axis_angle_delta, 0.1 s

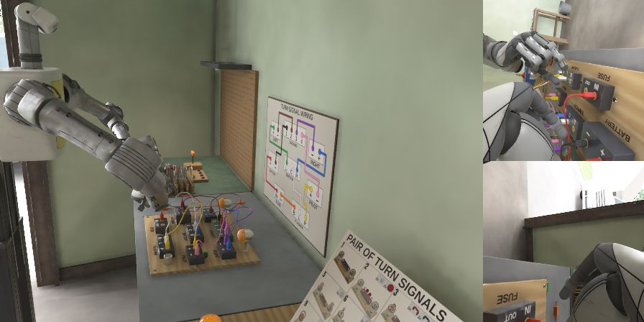R 417 -30 114, 48 46 -74, -68 73 1, 21, tips 14 25 134, 17 77 135, 7 47 80, -11 44 71. L 496 101 126, 62 -26 -74, 32 94 -6, 21, tips 14 -25 134, 17 -77 135, 7 -47 80, -11 -44 71. Base. Camera 347 -1417 680, 28 92 -27, 96 -28 3

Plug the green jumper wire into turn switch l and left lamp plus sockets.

right position: 0.0 -0.1 0.2; rotation: -0.01 0.12 -0.99 0.5; gripper: 2.1; thumb: 0.0 0.0 0.0; index: 0.0 0.0 0.0; middle: 0.0 0.0 -0.1; ring: 0.0 0.0 0.0
left position: -0.1 0.0 0.3; rotation: 0.40 0.92 0.00 1.2; gripper: 2.1; thumb: 0.0 0.0 0.0; index: 0.0 0.0 0.0; middle: 0.0 0.0 0.0; ring: 0.0 0.0 -0.1
base: 0.0 0.0 0.0
